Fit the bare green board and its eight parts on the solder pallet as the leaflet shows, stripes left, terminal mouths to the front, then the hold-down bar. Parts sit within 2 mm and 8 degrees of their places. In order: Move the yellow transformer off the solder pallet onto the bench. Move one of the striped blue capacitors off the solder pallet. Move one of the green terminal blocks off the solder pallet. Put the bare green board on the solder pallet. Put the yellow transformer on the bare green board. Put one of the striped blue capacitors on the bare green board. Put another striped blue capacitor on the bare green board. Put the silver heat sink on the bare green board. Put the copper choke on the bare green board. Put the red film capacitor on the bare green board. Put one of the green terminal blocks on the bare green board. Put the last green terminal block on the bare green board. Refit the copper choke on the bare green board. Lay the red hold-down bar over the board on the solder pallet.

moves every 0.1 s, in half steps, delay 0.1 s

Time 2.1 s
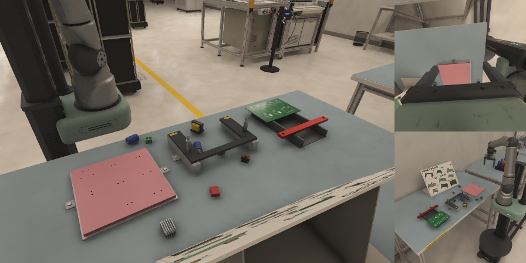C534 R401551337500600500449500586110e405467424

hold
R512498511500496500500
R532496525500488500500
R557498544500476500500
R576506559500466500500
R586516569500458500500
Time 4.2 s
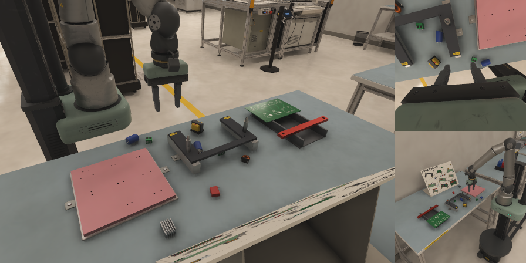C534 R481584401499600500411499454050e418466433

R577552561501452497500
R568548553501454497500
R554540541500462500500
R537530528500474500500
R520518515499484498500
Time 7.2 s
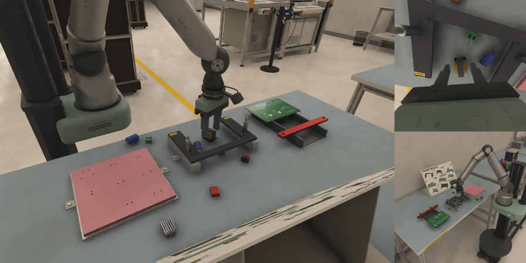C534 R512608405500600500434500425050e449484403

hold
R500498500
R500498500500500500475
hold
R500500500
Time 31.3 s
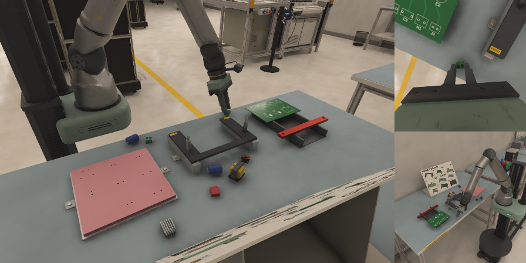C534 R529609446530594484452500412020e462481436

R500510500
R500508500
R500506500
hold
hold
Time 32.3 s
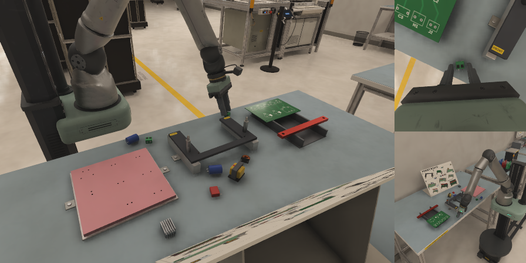C534 R529612446530594483452499412032e463482437

R500462500
R508446504496496506500
R521444514484490514500
R535454524468482525530
R544462532454474532500
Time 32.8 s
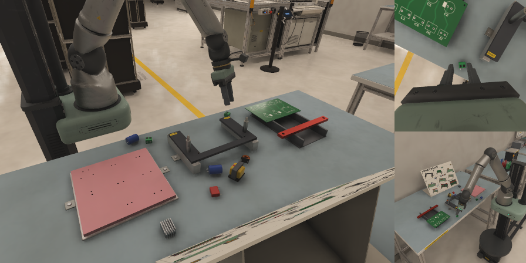C534 R532600448525594476457488410036e460480435

R551468532445470531500
R552472529441468526500
R551476527439466520500
R553478527437466514500
R553480527437464508500
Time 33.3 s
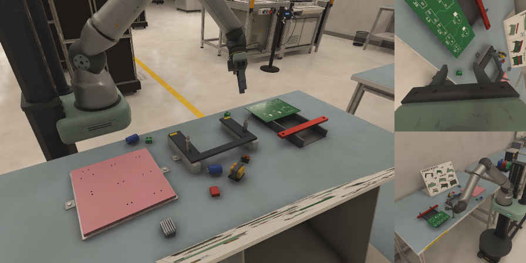C534 R546592456515575436492436423062e476493450

R553482527438462504500
R551486527441462499500e523552568
R549492526445462493500e518548560
R540500520453466492500
R527508517466474492500
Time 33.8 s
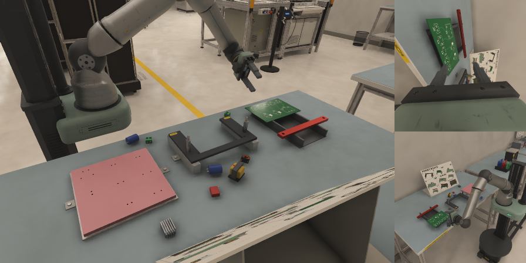C534 R559588463540533415511406469062e484507469

R516510510481484494500
hold
R502500499497498499500
hold
hold
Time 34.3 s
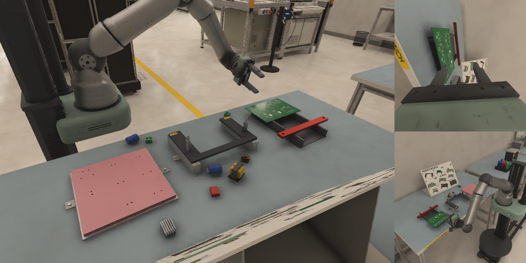C534 R562590465550521416510402482062e485512474

hold
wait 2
R504524492
R511546482
R520546470
R524530463
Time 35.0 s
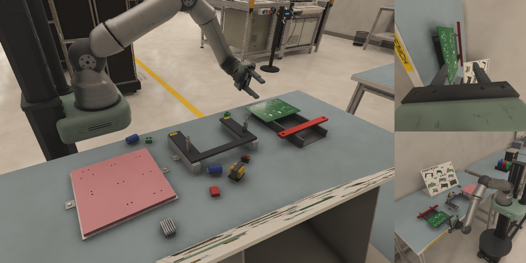C534 R564596462550521416510402482062e487516475

R522516463500502500500
R518506471
R509500482
R502500493
hold
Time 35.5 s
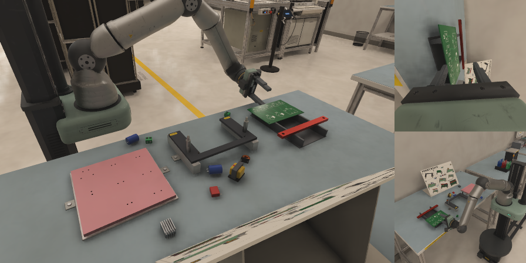C534 R568599455549520415510402482062e490519472

R500500500500498500476
R500500500e504502492
hold
hold
hold
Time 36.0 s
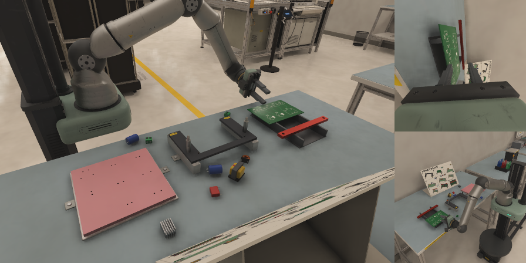C534 R568599455549520415510402482038e490519471

R500500500500500500478
hold
hold
hold
R500500500500500500484
hold
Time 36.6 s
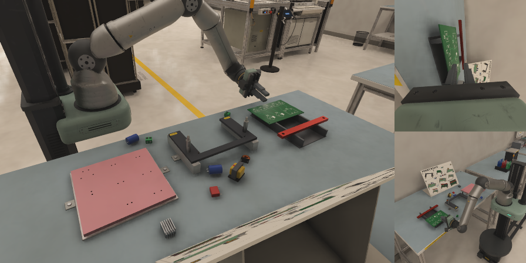C534 R568599455549520416510402482016e490519471

hold
hold
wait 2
R500486500
R500464500
R500452500
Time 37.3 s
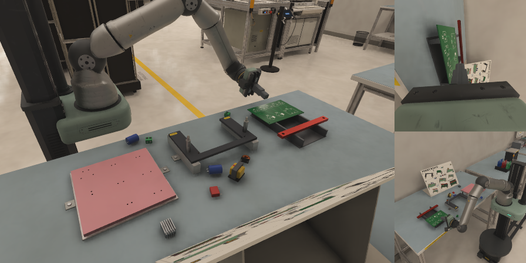C534 R568597455549520416510402482000e490518471

R500458500
R500472500
hold
R500498500
hold
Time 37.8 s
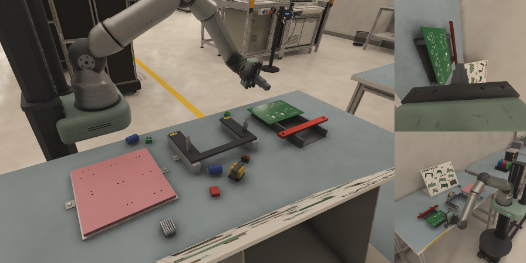C534 R568589455549520416510402482000e486512470

hold
R493502517500502500540
R486506534500502500540
R485512537500500500540
R489516525500500500526
R494512513
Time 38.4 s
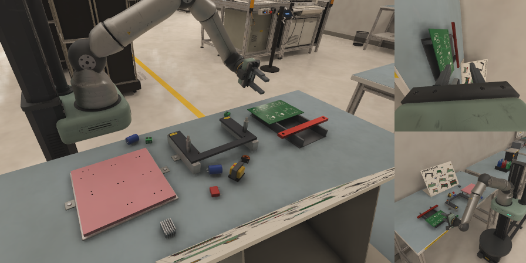C534 R566590460549520415510402482045e486513473

hold
hold
hold
hold
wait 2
R504524494501502502500
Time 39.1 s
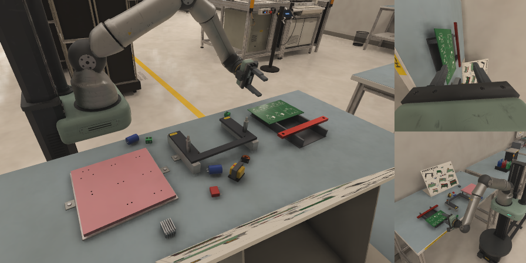C534 R565592462549520415510402482062e486515474

R510548484e521534493
R516550472
R520534464502500499500
R520518464
R517508469
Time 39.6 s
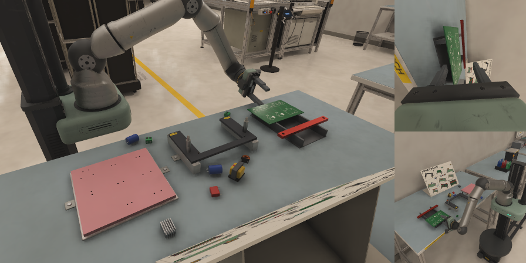C534 R568601456548521415511402482062e490521472

R509502482
R503500495
hold
R500500500500500500476
hold
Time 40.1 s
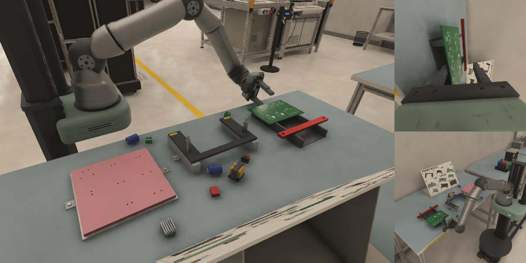C534 R571602452548522415511402481062e491522470

hold
hold
R500500500500500500477
hold
hold
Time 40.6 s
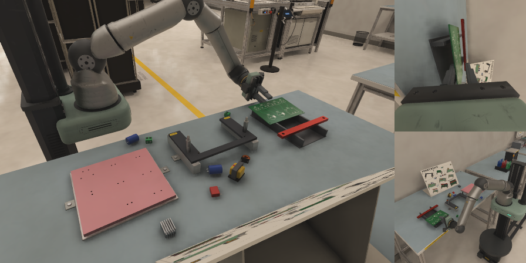C534 R571602452548522415511402481015e491522470

hold
R500500500500500500485
hold
hold
hold
R500496500
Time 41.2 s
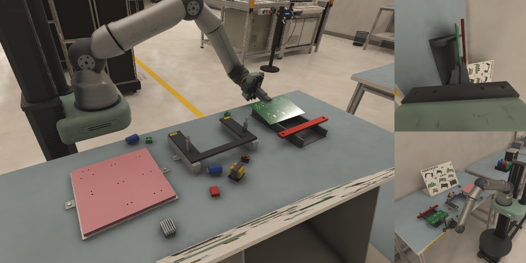C534 R571602452548521415510402481002e491522470

R500476500
R500454500
R500452500
R500462500
R500478500
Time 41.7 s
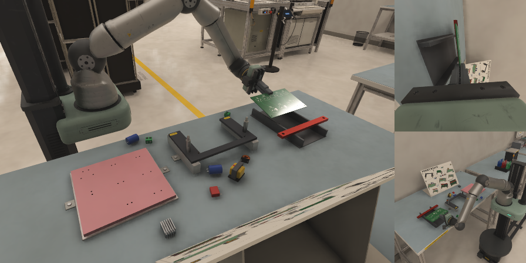C534 R571593452548522415511402481001e489516469

hold
hold
R500478500e499490490
R500456500
R499444498
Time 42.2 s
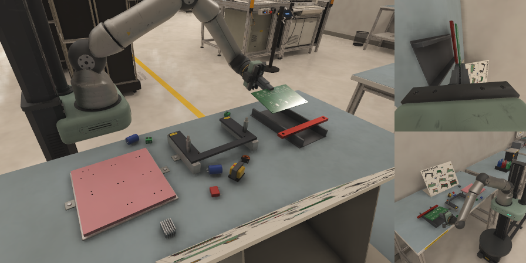C534 R571588452548522415511402481001e488514468

R501444502
R501454502
R500470500
R500484500
R500494500
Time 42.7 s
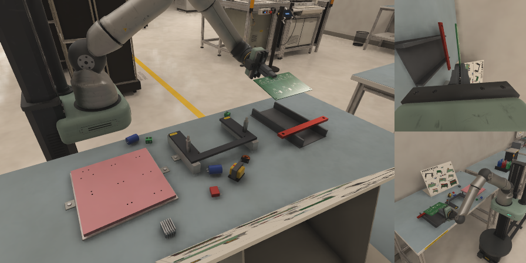C534 R571577452548522415511402481001e483506467

hold
hold
B499500500
B491500500
B476500500
B461500500
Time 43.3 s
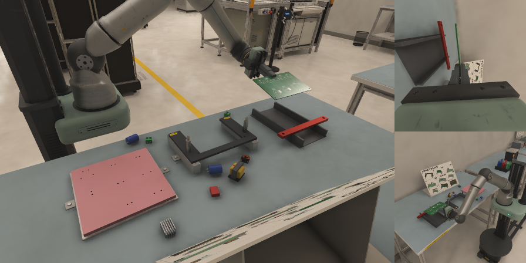C534 R569577451548522415511402481001e482506466

B451500500
B450500500
B456500500
B467500500
B484500500
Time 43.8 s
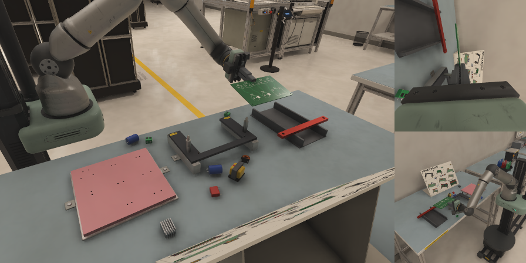C534 R547577438548522415511402481001e461506454

hold
hold
hold
hold
hold
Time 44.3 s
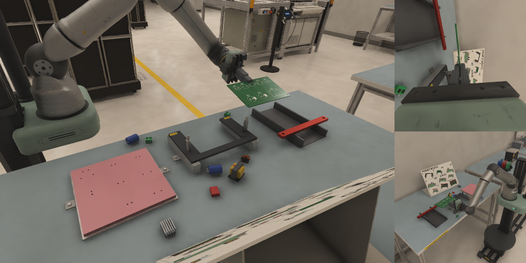C534 R546577437548522415511402481001e458506452

R480494483
R457488466497500499500
R437486449
R423490439497500499500
R414492431497500499500e460448467
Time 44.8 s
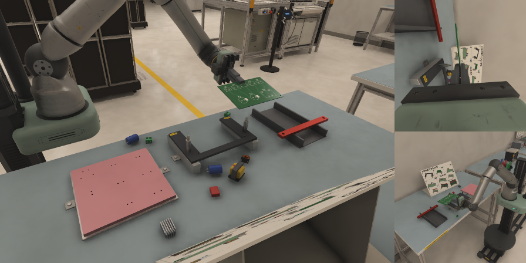C534 R535575429549520415510402482001e453499449

R414496431497500499500
R422498437497500499500
R432498447496502499500
R443500456
R453506461
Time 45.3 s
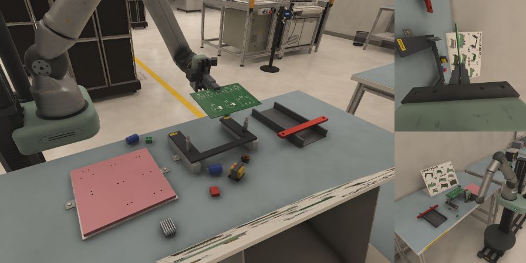C534 R514574412549518415509402485001e443487442

R465522471499500498500
R477540482
R489552493e536532501
R497556497
R500558500
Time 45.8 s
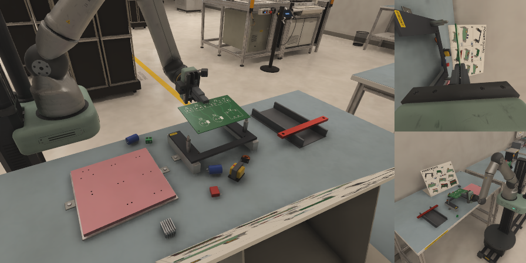C534 R507583407549517415509401485001e445489441

R501556502
R500546500
R500532500
R500516500
R500506500
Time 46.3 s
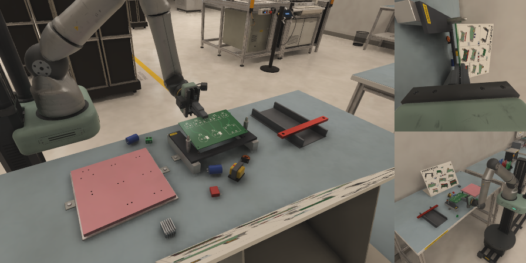C534 R507595407549517415509401485001e455499443

hold
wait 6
R500500500498500501500
R501504502
R501508502
R500510500
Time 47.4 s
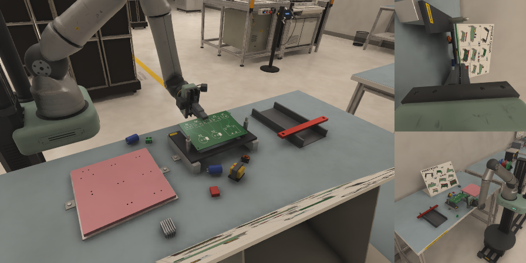C534 R507596407549517415509401486001e455500444

R500510500
R500510500
R500510500
R500508500
R500506500
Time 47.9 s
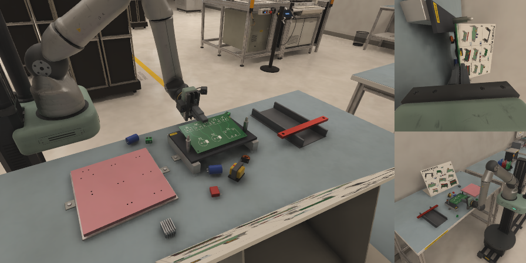C534 R507599407549517415509401486001e457502444

hold
hold
hold
R500500500500500500515
hold
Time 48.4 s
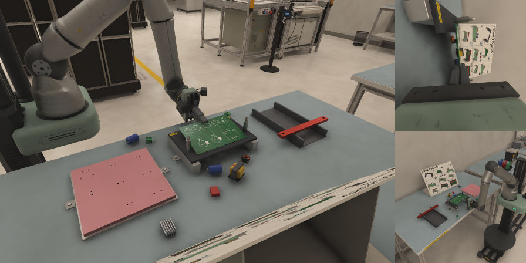C534 R507600407549517415509401486004e458503444

hold
hold
R500500500500500500515
R501500497
hold
hold
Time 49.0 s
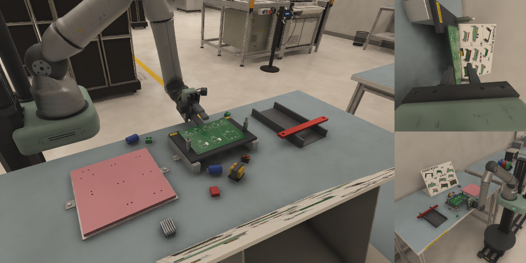C534 R507600407549517415509401486032e458503444

R500500500500500500512
hold
hold
hold
R502500499500500500508
hold
